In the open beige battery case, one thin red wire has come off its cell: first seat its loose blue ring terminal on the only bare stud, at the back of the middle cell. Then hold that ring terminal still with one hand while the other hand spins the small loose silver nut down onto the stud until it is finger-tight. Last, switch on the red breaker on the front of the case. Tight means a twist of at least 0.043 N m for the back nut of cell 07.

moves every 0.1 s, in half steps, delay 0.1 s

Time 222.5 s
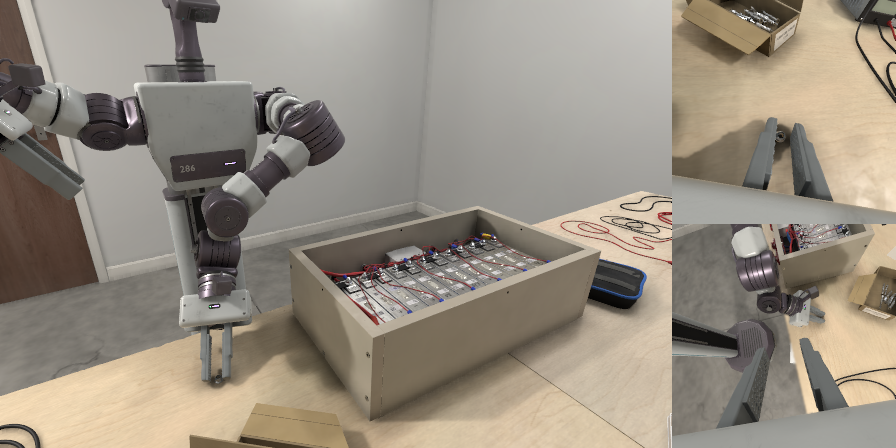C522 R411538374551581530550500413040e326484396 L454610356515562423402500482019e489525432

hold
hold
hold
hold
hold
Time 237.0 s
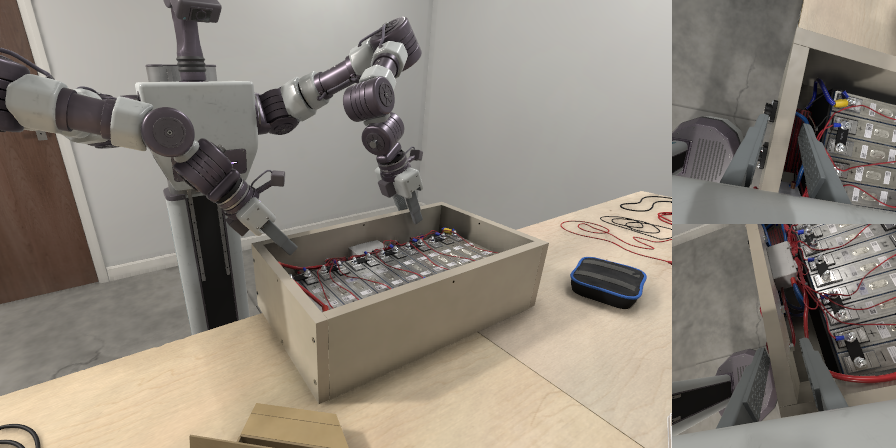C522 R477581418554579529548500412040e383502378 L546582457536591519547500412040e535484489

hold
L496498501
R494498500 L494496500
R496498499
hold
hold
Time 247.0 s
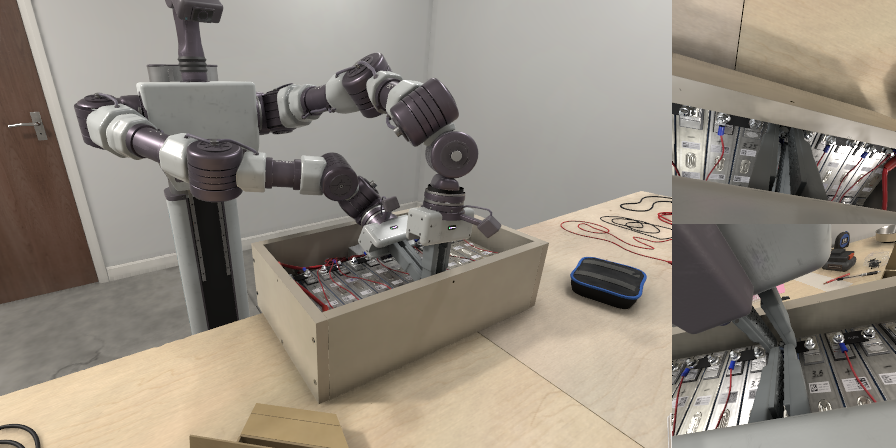C522 R541584387549543424416500445004e443539418 L541587386493599488415488448014e516504450

L504498490
R496500501 L508498503
L500500520
R496500501 L487500527
L483498520
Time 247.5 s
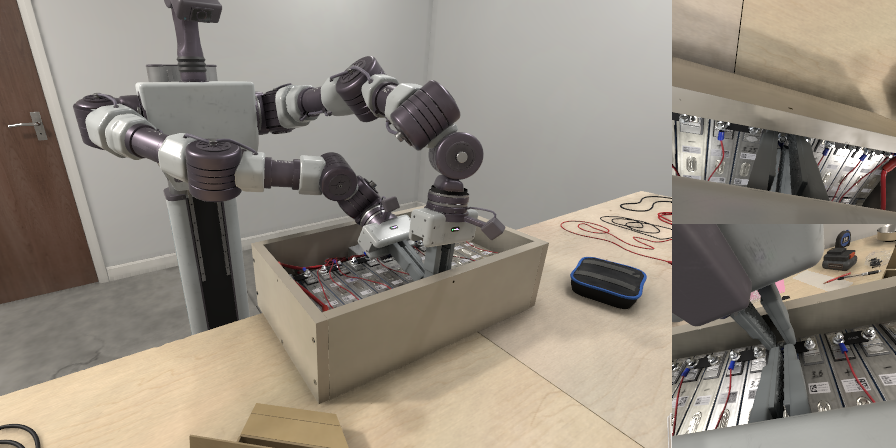C522 R541584387549544425416500445004e443539418 L541587386493599488415488449015e517504451

L486498506
R494500500 L489498494
L494498486
L504498490
L508498503
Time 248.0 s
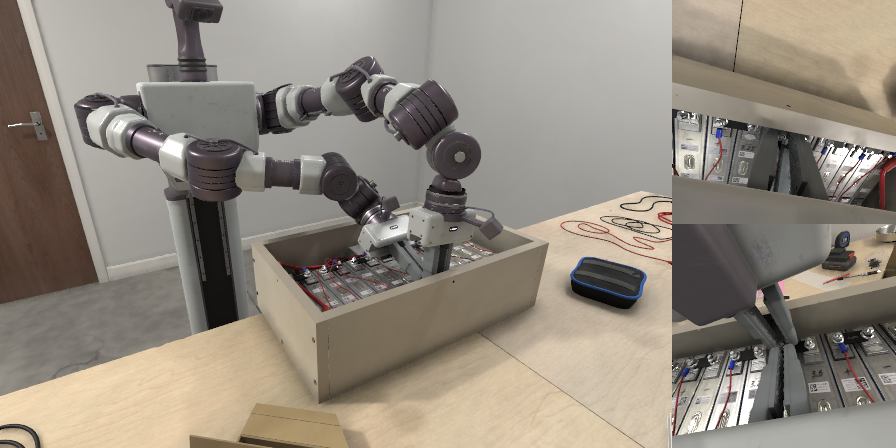C522 R541584387549544425416500445004e443539418 L541587385493599489415488449014e513506447

R496500501 L498500518
R496500501 L486498525
L483498520
L484498507
R494500500 L489500494e478524472
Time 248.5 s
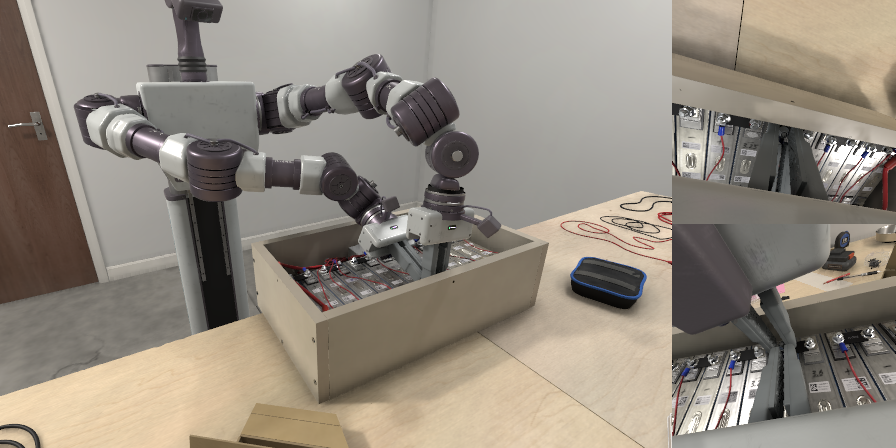C522 R541584387549543424416500446004e443539418 L541587386493599488415488449013e517504451

L494500486
L504498490
L507498504
R496500501 L500500520
L487498527
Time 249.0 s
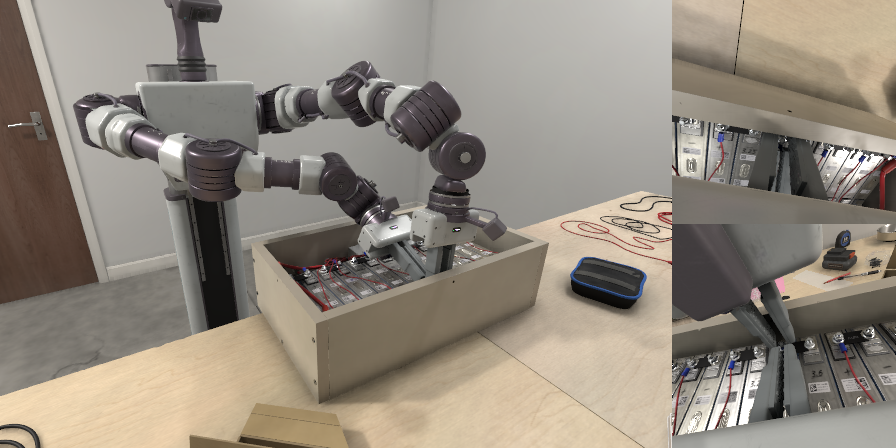C522 R541584387549544425416500445004e443539418 L542587385492599489415488449015e514507448

L483498520
L484498507
R496500499 L489500494
L494498486
L504498490
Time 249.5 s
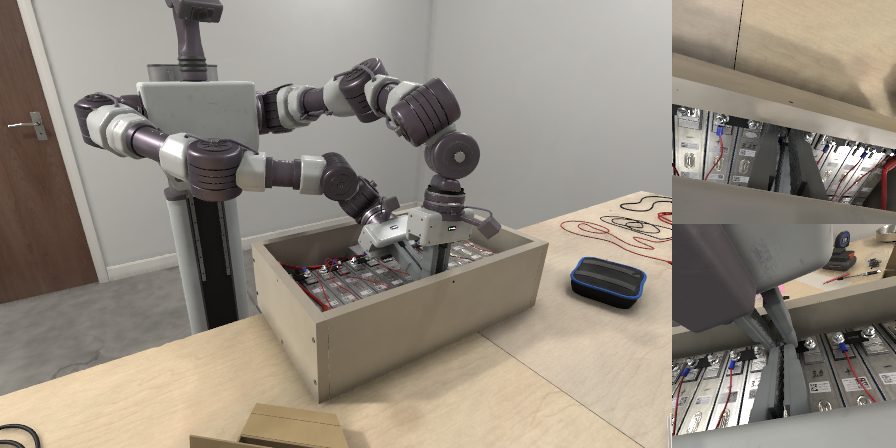C522 R541584387549544424416500445004e443539418 L541587385493599489415488448015e513507447

L508498503
R496500501 L498500518
R496500501 L487498527
L483498520
L484498507
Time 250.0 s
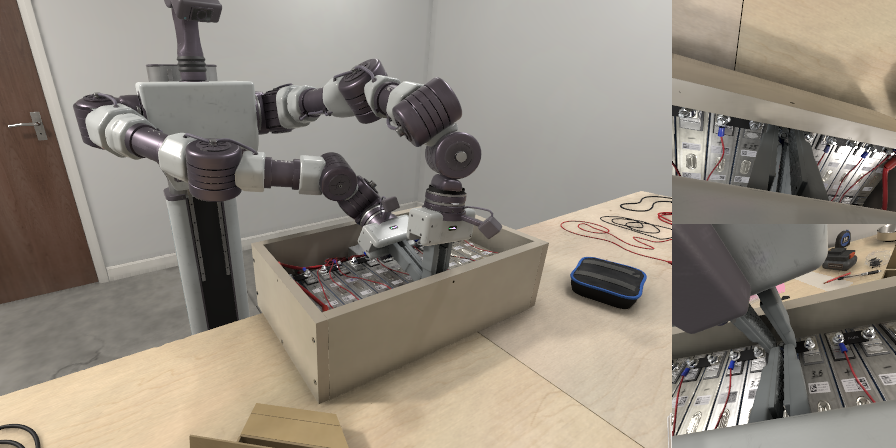C522 R541584387549543424416500445004e443539418 L541587387493599488415488449014e517506450

L489500494
R496500499 L494498486e452530454
L504498490e462530461
L508498503
L498500518
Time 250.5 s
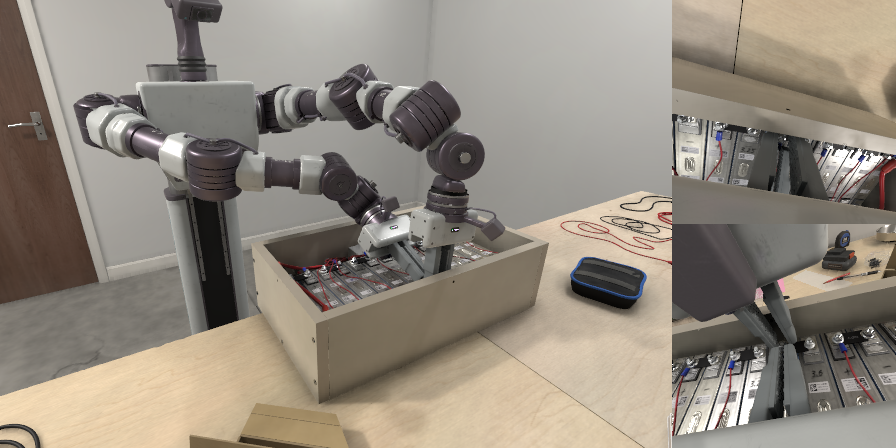C522 R541584387549544425416500445004e443539418 L542587385493599489415488449014e511509445

R496500501 L487500527e538480536
L483498520e531484529
L484496507
R496500499 L489498494
L494498486
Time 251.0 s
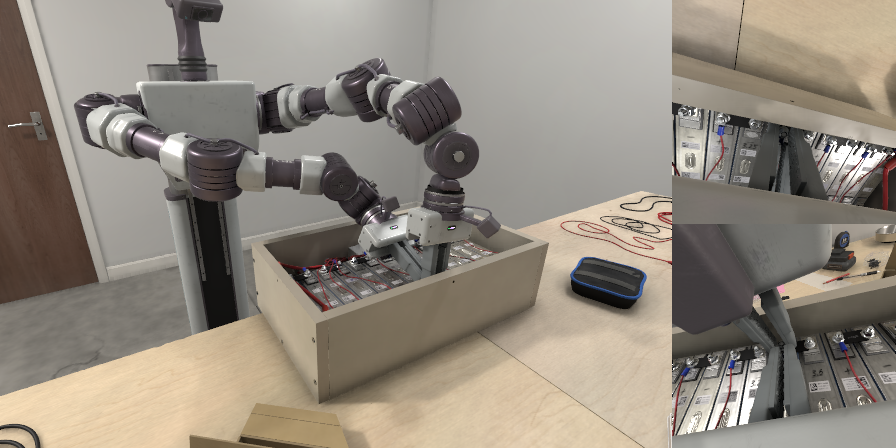C522 R541584387549543424416500446004e443539418 L541587386493599489415488448014e515506449

L504496490
L508498503
L498500518
R496500501 L487500527
L483498520
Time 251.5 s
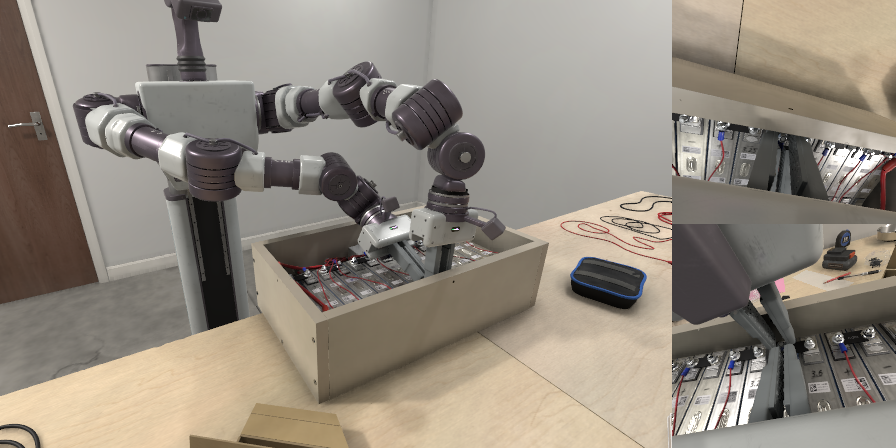C522 R541584387549544425416500445004e443539418 L541587386493599488415488449014e515507449

L484498507
R496500499 L489500494
L494500486
L504498490
L508498503
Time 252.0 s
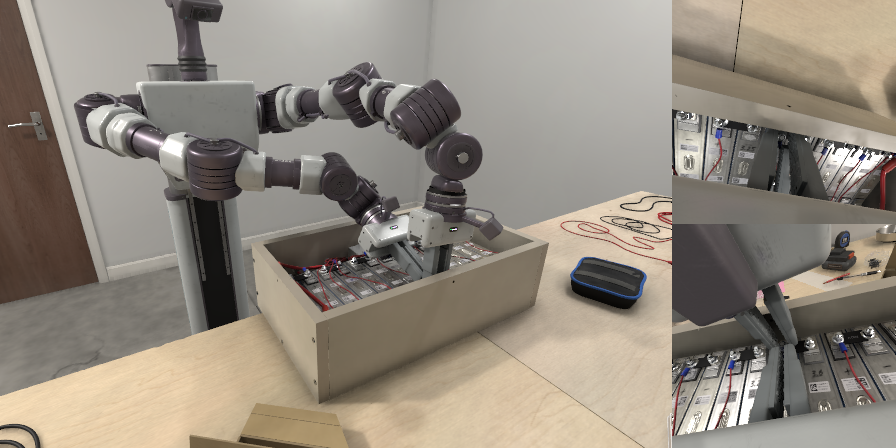C522 R541584387549544425416500445004e443539418 L541587385493599489415488449014e511509445

L500498520
R496500501 L487498527
L483498520
L484498507
R496500499 L489500494
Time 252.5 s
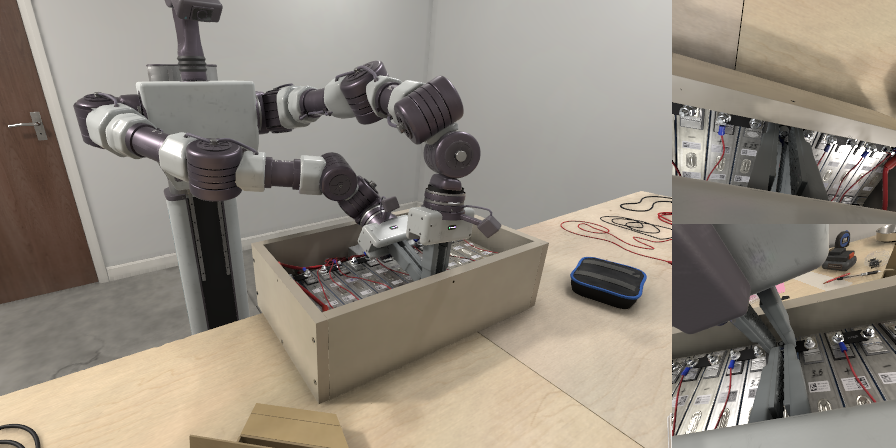C522 R541584387549543424416500446004e443539418 L541587387493599488415488449013e516507449

L494500486
L504498490
L508496503
L500498520e524494519
R496500501 L487500527e542482537
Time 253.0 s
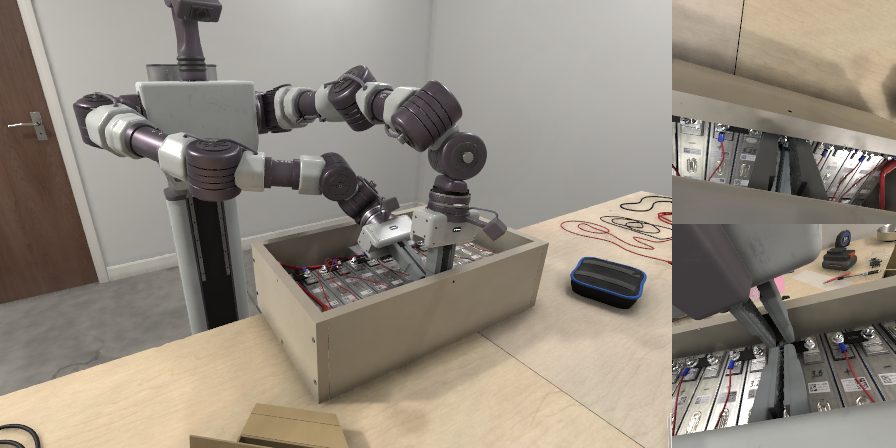C522 R541585387549544425416500445004e443539418 L542587385492599489415488449015e512509446

L483498520e531484529
L484498507
R496500499 L489500494
L494498486
L504498490
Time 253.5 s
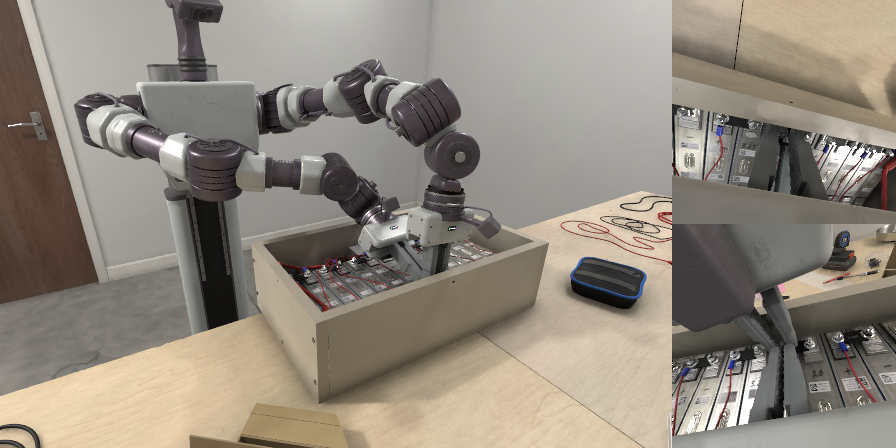C522 R541584387549544424416500445004e443539418 L541587385493599489415488448015e513508447

L508498503
L500498511
R496500501 L490498513
L489498511
hold
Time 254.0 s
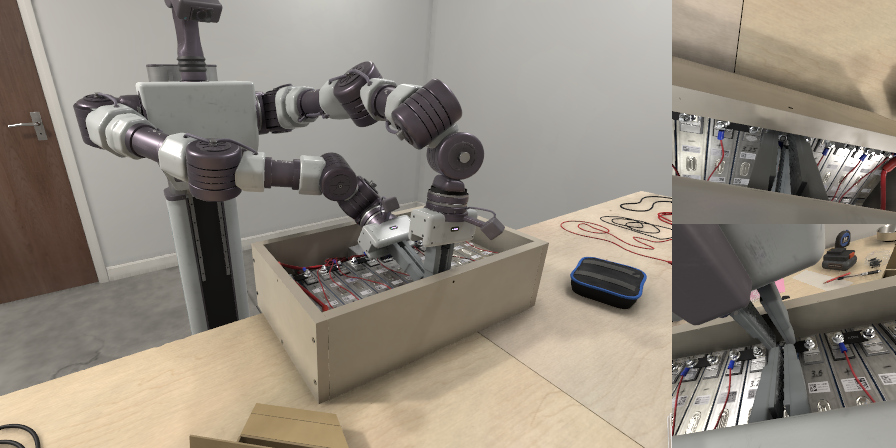C522 R541585387549544425416500445004e443539418 L541587386493599489415488449014e514507448

L493498504
hold
L493500504
L489500508
L486500511
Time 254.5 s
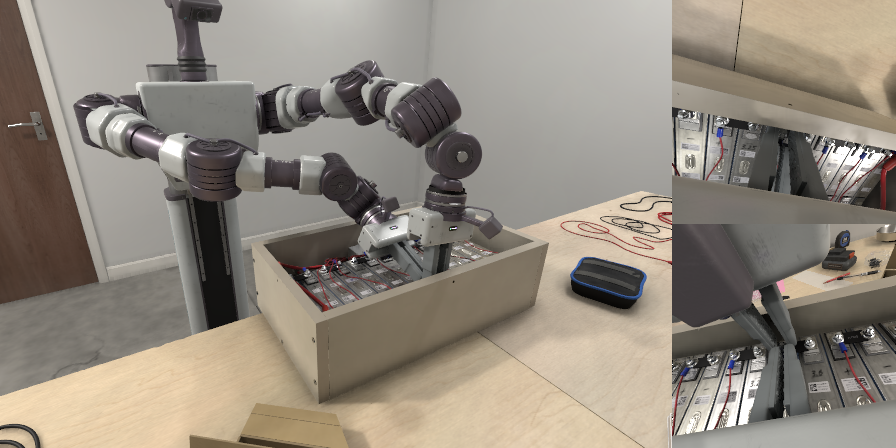C522 R541585387549544425416500445004e443539418 L541587386493599489415488449014e515507448

L492500500
L497498489e458528460
L504498490e461530463
L507498501
L500498520
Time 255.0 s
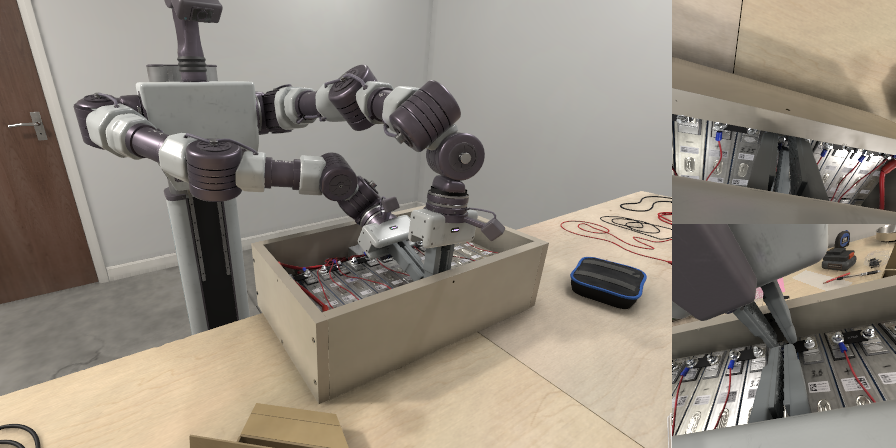C522 R541585387549544425416500445004e443539418 L542587385493599489415488449014e511510445

L488498525e541482536
L483496520
L484498507
R496500499 L489500494
L494498486
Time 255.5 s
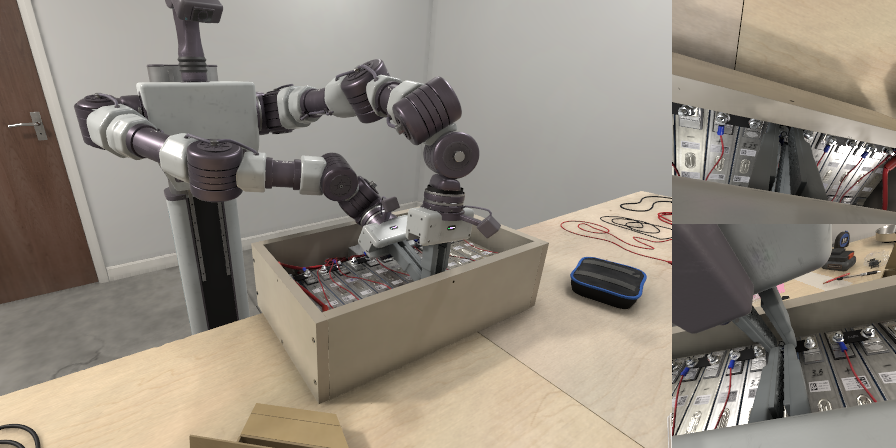C522 R541585387549544424416500446004e443539418 L541587386493599488415488448014e515507449

L504498490
L508498503
L498498518
R496500501 L487498527
L483498520
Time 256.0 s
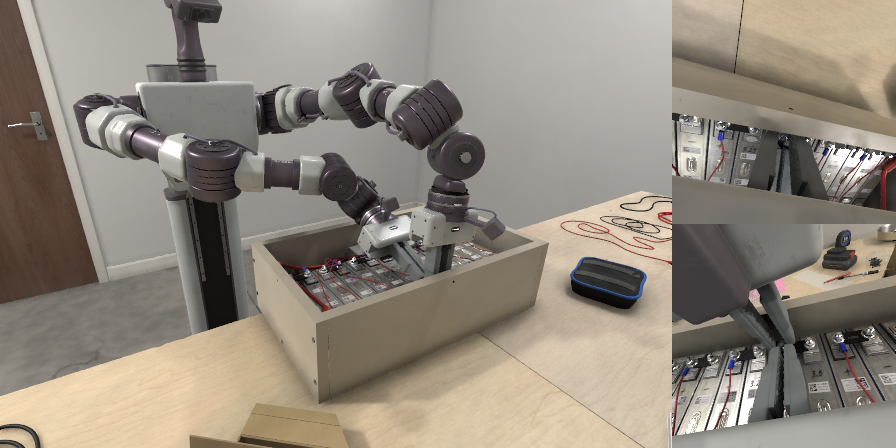C522 R541585387549544425416500445004e443539418 L541587386493599488415488449015e515507449

L484498507
R496500499 L489500494e475508477
L494500486e459520461
L504496490e464522466
L508498503e487514487
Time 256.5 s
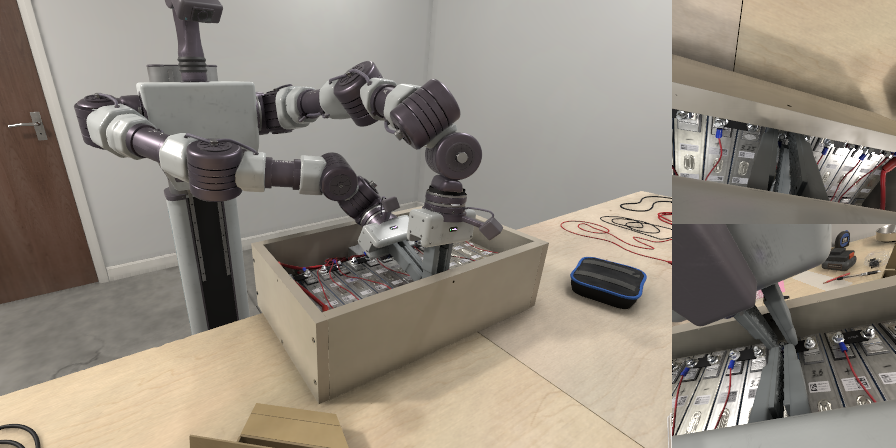C522 R541585387549544425416500445004e443539418 L541587385493599489415488449014e512509446

L498500518e517498514
R496498501 L488500525e534492529
L483498520e524500519
L484498507e501506499
R496500499 L489500494
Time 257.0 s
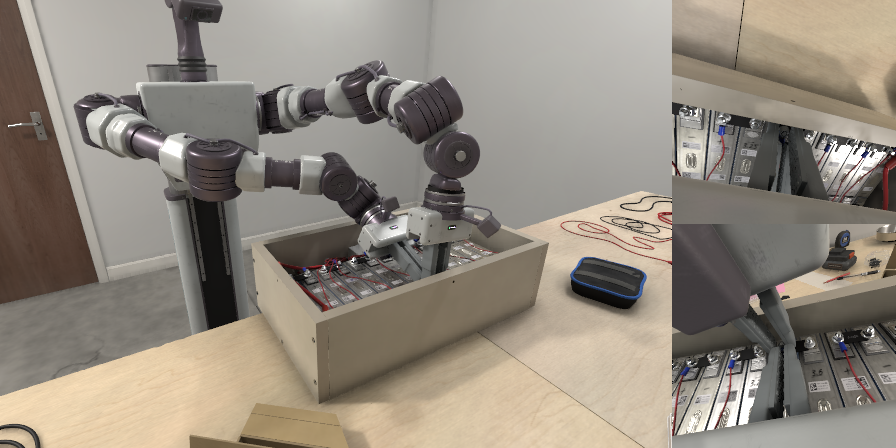C522 R541585387549544424416500446004e443539418 L541587387493599488415488449013e517507450

L494498486
L504498490
L508498503
L500500520
R497498503 L487500527e542482537
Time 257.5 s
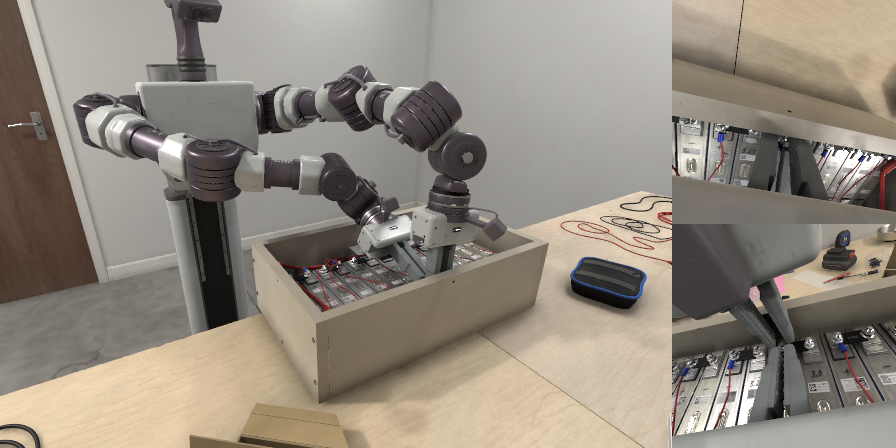C522 R541585387549544425416500445004e443539418 L542587385492599488415488449015e512509446

L481498521
R497498500 L484498507
R496500499 L489498494
L494498486
L504498490
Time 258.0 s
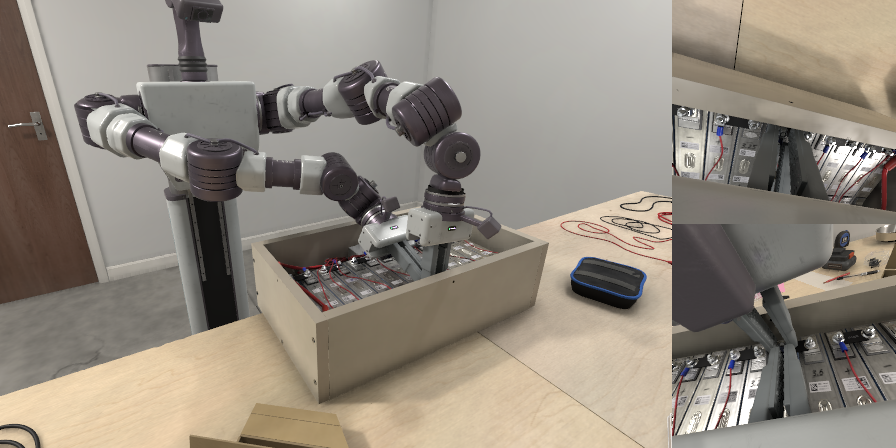C522 R541585387549544424416500445004e443539418 L541587385493599489415488448014e513508446

L507498504
L500500520
R496498501 L487498527e541484536
L483498520e531484529
L484498507e504496504
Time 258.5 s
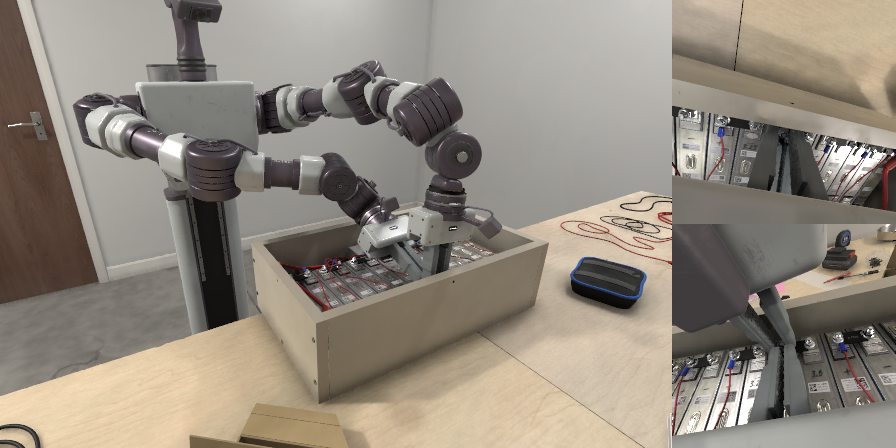C522 R541585387549544425416500445004e443539418 L541587387493599488415488449014e517506451

R496500499 L489500494e473514473
L494498486e455526457
L504496490e464524466
L508498503e490516487
L500500517e514500511
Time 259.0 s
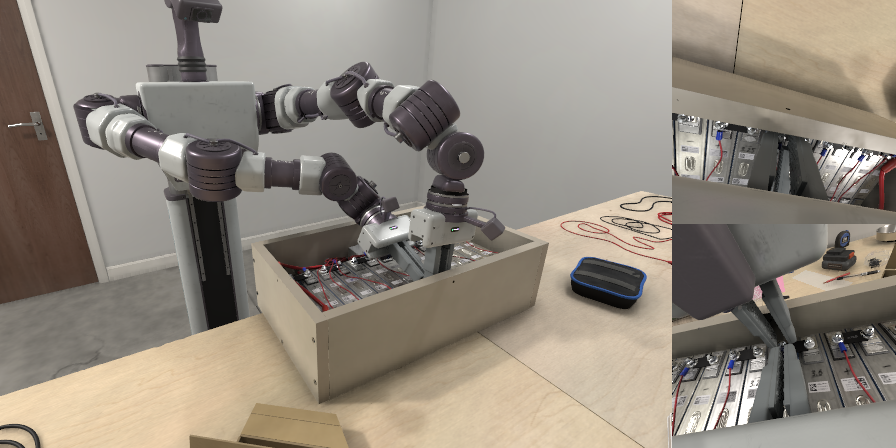C522 R541585387549544425416500445004e443539418 L542587385493599489415488449014e512508446

R496498501 L487500527e532494527
L481500521
L484500507
L489500494
R496498499 L494500486
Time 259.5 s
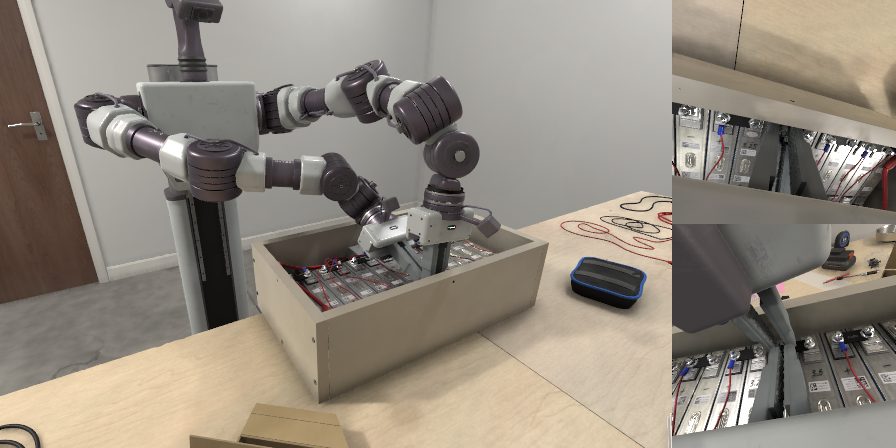C522 R541585387549544424416500446004e443539418 L541587386493599489415488448014e515507449

L504498490
L507498504
R497498503 L500500520
L487498527e541482536
L483498520
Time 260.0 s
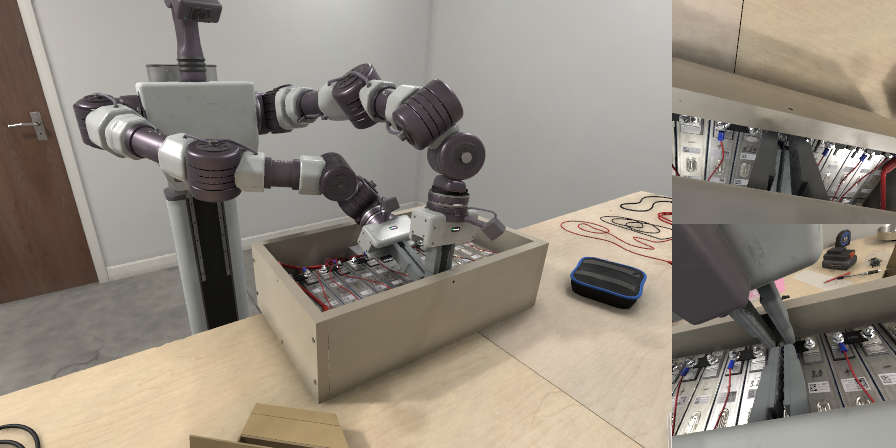C522 R541585387549544425416500445004e443539418 L541587386493599488415488449014e515507449

R496498501 L484498507
R496500499 L489500494
L494498486
L504498490
L508498503
